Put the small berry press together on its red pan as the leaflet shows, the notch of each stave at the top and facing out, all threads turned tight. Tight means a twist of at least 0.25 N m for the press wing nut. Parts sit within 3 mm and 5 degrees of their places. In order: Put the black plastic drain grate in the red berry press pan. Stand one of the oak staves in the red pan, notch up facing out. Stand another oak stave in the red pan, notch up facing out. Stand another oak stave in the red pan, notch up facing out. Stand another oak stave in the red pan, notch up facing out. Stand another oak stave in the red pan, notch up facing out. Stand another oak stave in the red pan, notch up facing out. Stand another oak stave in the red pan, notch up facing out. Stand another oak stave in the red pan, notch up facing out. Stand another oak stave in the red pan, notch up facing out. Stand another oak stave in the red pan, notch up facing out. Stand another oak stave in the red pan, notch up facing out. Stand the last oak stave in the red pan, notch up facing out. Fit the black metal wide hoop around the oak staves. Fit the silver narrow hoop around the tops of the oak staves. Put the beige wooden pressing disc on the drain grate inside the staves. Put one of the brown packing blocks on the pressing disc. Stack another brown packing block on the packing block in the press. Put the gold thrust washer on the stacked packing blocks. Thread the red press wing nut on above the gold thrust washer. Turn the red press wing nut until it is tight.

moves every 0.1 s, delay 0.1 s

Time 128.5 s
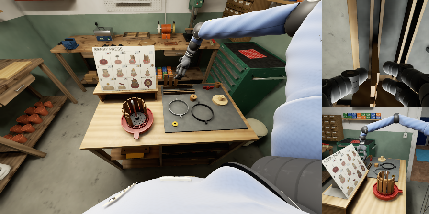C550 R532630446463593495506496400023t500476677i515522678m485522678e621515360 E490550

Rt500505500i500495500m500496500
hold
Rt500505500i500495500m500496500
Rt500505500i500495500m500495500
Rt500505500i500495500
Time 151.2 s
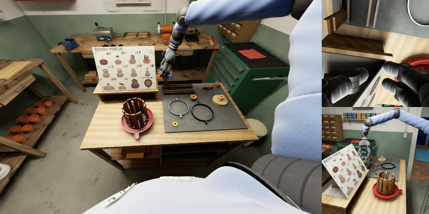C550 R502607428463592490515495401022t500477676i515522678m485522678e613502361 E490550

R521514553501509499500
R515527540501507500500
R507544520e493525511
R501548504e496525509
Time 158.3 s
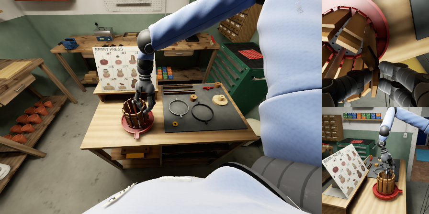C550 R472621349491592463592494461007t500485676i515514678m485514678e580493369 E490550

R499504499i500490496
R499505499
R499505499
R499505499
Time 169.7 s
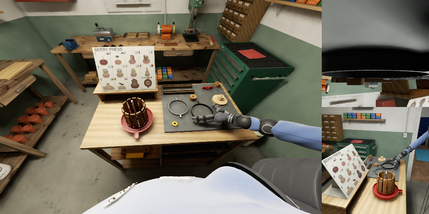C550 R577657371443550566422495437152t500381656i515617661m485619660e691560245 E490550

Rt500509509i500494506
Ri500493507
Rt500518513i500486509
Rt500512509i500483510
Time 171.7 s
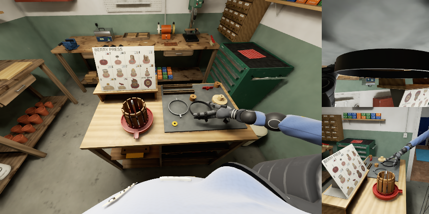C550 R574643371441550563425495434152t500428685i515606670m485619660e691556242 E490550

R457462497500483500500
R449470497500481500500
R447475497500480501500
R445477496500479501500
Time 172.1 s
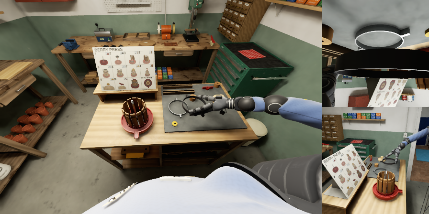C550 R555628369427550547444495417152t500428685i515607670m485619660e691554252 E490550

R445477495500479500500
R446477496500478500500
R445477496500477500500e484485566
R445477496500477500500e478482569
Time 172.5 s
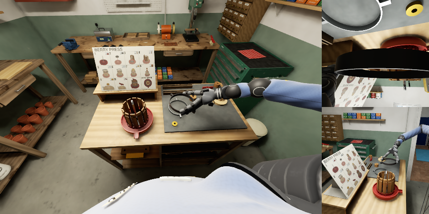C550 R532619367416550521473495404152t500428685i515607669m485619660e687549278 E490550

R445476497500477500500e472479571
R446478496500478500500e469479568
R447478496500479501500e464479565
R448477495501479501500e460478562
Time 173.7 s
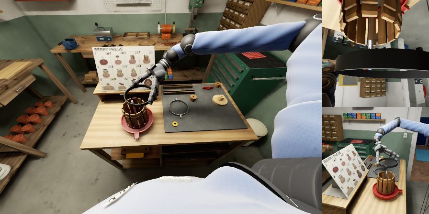C550 R465594361431549447559495419152t500428685i515607669m485619660e630527357 E490550

R474529497501493501500
R490538498500498501500
R499533499
R500519498
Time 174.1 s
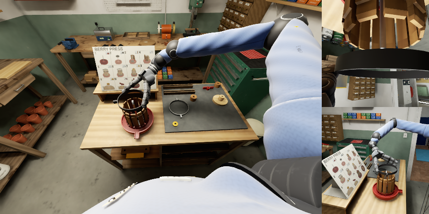C550 R455606360436549440567496426152t500428685i515607669m485619660e613530367 E490550

R499507498
hold
hold
hold
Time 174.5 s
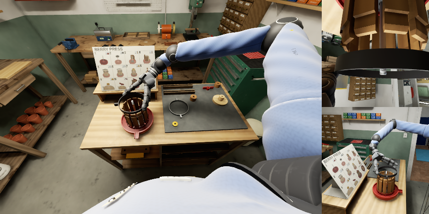C550 R455608360436549441566496425152t500428685i515607669m485619660e613531368 E490550

hold
hold
R500499499
hold
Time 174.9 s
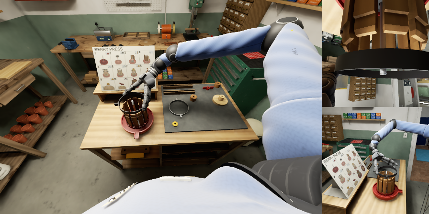C550 R455608360436549441566496425152t500428685i515607669m485619660e613531368 E490550

hold
R499501499
R498507500501502499500e498500500
R497514500502503498500
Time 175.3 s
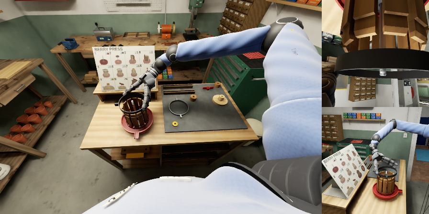C550 R455609360436549441566496425152t500428685i515607669m485619660e613531368 E490550

R497515499503503498500
R498513498503503499500
R498512498502503499500
R498511498502503499500
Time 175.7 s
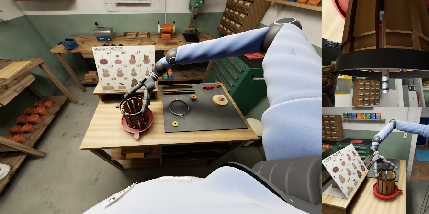C550 R455616360435553446562497422152t500428685i515607669m485619660e613532368 E490550

R498506498
hold
hold
hold
R500499499
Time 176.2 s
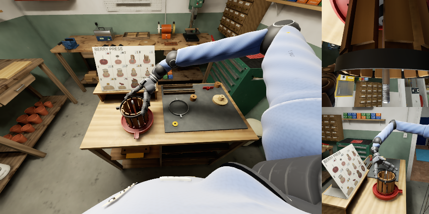C550 R454618360434554448561498421152t500428685i515607669m485619660e613533368 E490550

hold
R499500500
R499501500
R499502499500500499500
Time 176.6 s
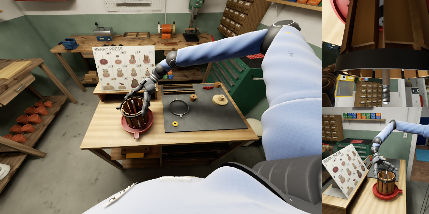C550 R454619360434554448561498421152t500428685i515607669m485619660e613533368 E490550

R500502499
R501502500
R502502500
R501503500500500501500
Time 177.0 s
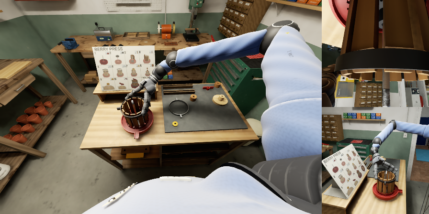C550 R455620361434554448561497421152t500428685i515607669m485619660e613534368 E490550

R499503499499500502500
R499503499498500503500
R499502499498500502500
hold
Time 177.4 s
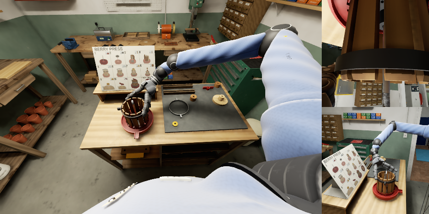C550 R455622361432551447561498421152t500428685i515607669m485619660e614537368 E490550

hold
R499498498
hold
R499498498
R498498498
hold
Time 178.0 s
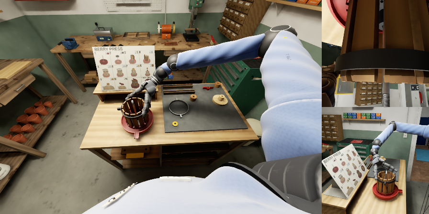C550 R455622361432551447561498421152t500428685i515607669m485619660e614537368 E490550

R499499498
hold
hold
R500503499
R500508499
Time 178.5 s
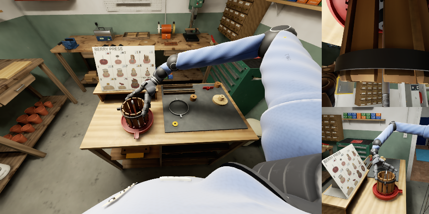C550 R455622360432551447561498421152t500428685i515607669m485619660e614537368 E490550

R499511499e499506502
R499511499e498504502
R499511499
R499511499
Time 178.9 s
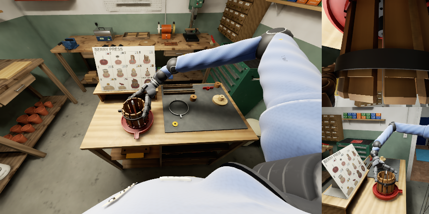C550 R455627360433551447561498421152t500428685i515607669m485619660e613539369 E490550

R499513499
R499515499
R500519499
R500521499
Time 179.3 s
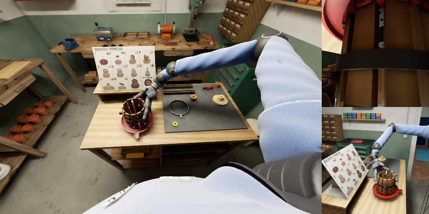C550 R455634361433551447561498421152t500428685i515607669m485619660e611543370 E490550

R499521499
R499518499e496510503
R499511498e497505502
Re499502501
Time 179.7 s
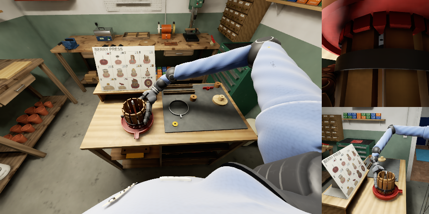C550 R455643360433551447561498421152t500428685i515607669m485619660e609548370 E490550

hold
hold
hold
hold
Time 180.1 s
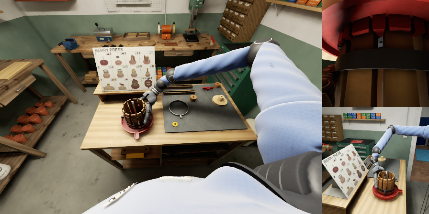C550 R455644360432551447561498421152t500428685i515607669m485619660e609549371 E490550

R499499500
hold
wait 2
R500500499
R500502499500500501500
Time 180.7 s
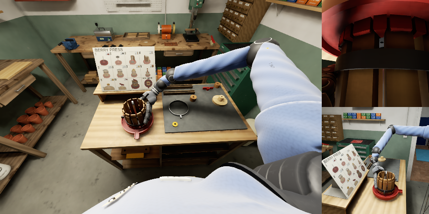C550 R455644361433551447561498421152t500428685i515607669m485619660e609549371 E490550

R499504499
R499504499
R499504499
R499505499
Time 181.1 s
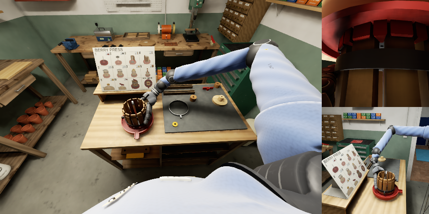C550 R455646361432550447561498421152t500428685i515607669m485619660e609550371 E490550

R499505499
R500505499
R500504499
R499502499
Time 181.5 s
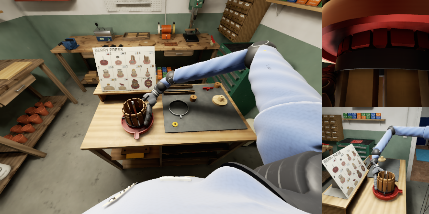C550 R455648361432550447561498421152t500428685i515607669m485619660e609552371 E490550

R499499499
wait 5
R499498499t500515503i500479510
Rt500506501i500492504
Rt500499500i500501500
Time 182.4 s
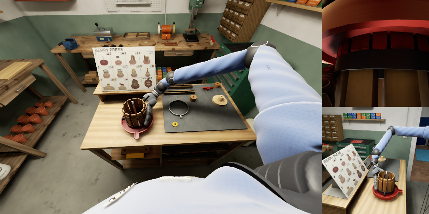C550 R455649361432550447561498421152t500428685i515607669m485619660e608552371 E490550

R499498498t500498499i500501499
R500498497t500497499i500502498
R501498496t500496498i500503497
R503497495t500469484i500509492
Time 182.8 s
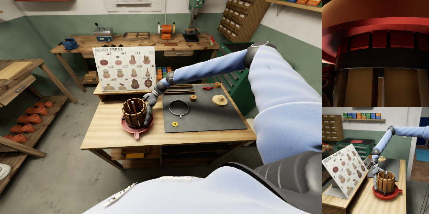C550 R455648360432550447561498421152t500425684i515609668m485619660e609552371 E490550

R504494495t500456472i500511491
R509488500t500468479i500508494
R516482506t500483487i500503498
R532485512
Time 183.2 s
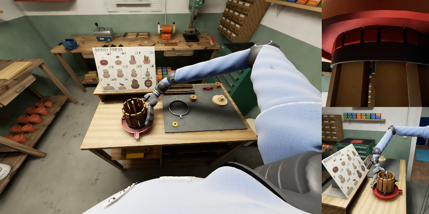C550 R457646360432550447561498421152t500387662i515618660m485619660e612550369 E490550

R546491516t500497497e531485484
R555494519501499498500
R556495519504498495500t500499499
R553496518510495488500e517477488
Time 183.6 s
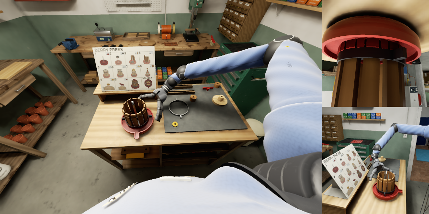C550 R475641366432551447561498421152t500382657i515619660m485619660e624543363 E490550

R551495517516493481500e509478492
R550494516522490475500e501478498
R553494516526489471500e493467501
R554494516528488471500e484455503
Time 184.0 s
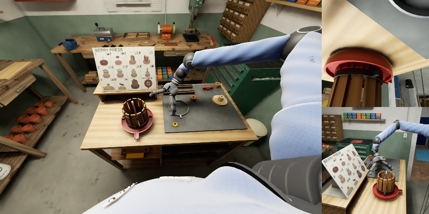C550 R499641374451575456567500425152t500381657i515619660m485619660e631535358 E490550

R554494516529488472500e485451501
R552495515527489475500e488459499
R548497514523491480500e493473497
R536501511515495487500e498487497
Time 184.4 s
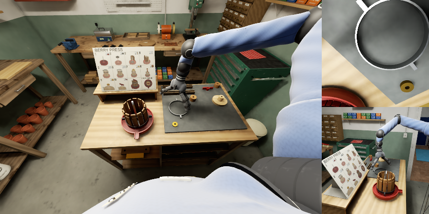C550 R523640382487598487578501437152t500381657i515619660m485619660e629517356 E490550

R523506507507498493500
R511506503503499496500
hold
R498498499
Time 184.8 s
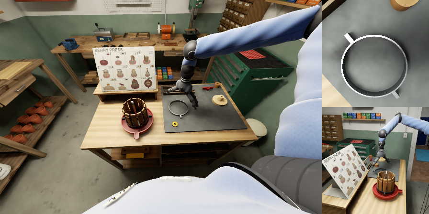C550 R535642386499600500581500441152t500381657i515619660m485619660e629514355 E490550

hold
R499499498t500503503i500495502m500496502
R497509496500499500500t500512510i500487509m500487508
R494519494t500512511i500487509
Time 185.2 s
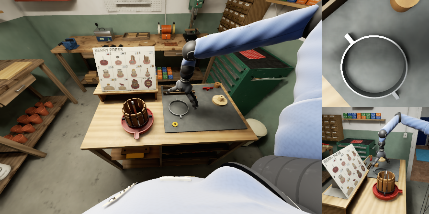C550 R535642386500600500581500441152t500382657i515617661m485618661e629514355 E490550

R493525493500499500500t500512510i500489508m500489507
R495525494t500512508i500492505m500489508
R497523496t500508505i500493504m500495504e497514505
R499519498t500505503i500494503m500495503e497511504
